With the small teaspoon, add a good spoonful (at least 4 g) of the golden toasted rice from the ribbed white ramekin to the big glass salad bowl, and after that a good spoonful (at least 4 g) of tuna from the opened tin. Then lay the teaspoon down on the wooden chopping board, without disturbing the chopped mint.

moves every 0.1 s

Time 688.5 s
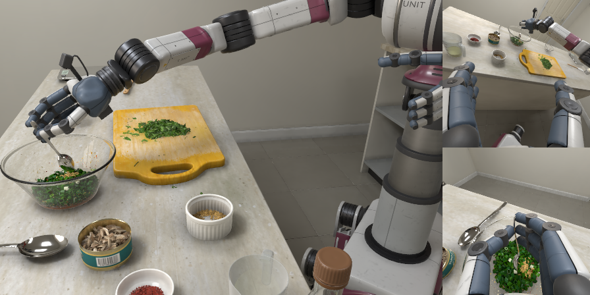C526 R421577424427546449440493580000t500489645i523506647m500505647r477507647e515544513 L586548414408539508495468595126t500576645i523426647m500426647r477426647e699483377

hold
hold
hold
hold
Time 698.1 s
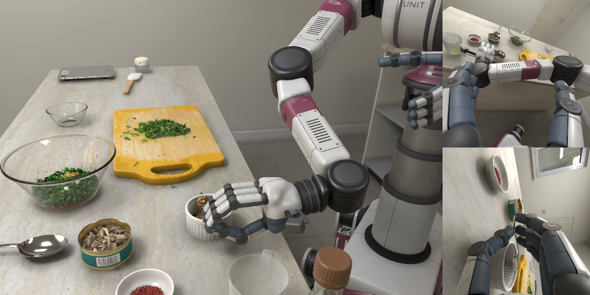C526 R505598383404520483478403509000t500489645i523507647m500505647r477507647e547558465 L586548414408539508495468595126t500576645i523426647m500426647r477426647e699483377

R504493496517501507500
R504492496517501506500
R503493497515500504500
R502495498511500503500
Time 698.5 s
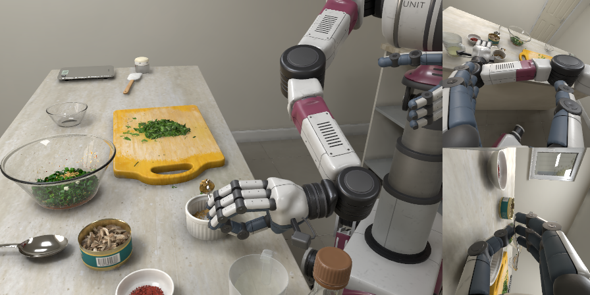C526 R507595381402513488489402483000t500489645i523507647m500505647r477507647e552556460 L586548414408539508495468595126t500576645i523426647m500426647r477426647e699483377

R501497500506500501500
R501499500502500500500
hold
hold
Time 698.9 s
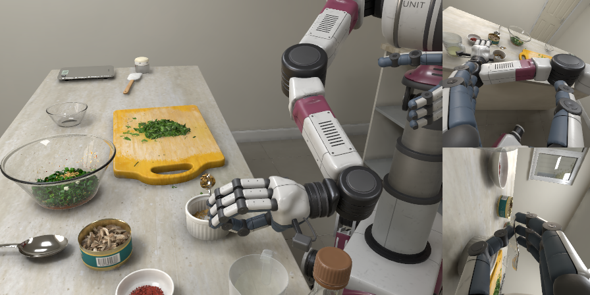C526 R507594381401513489490403477000t500489645i523507647m500505647r477507647e552556460 L586548414408539508495468595126t500576645i523426647m500426647r477426647e699483377

hold
hold
hold
hold
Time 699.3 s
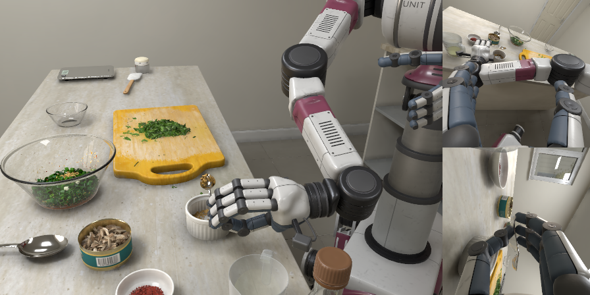C526 R507594381401513489490403477000t500489645i523507647m500505647r477507647e552556460 L586548414408539508495468595126t500576645i523426647m500426647r477426647e699483377

hold
hold
hold
hold
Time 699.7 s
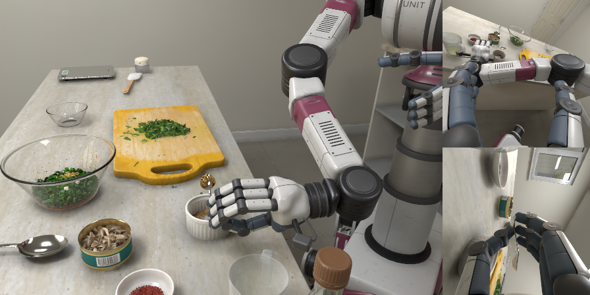C526 R507594381401513489490403477000t500489645i523507647m500505647r477507647e552556460 L586548414408539508495468595126t500576645i523426647m500426647r477426647e699483377

hold
hold
hold
hold
